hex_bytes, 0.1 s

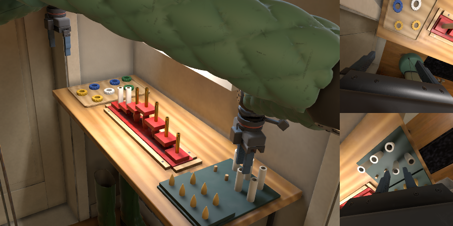R 230 588 835, 0 100 0, 20 0 -98, 35. L -391 461 1362, -1 100 0, 66 0 -75, 110. Base. Camera 684, 2 47 88, 100 -5 0

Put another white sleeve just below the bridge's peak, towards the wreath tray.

7F07F37FF800800800ADE800800800800800800000800800800
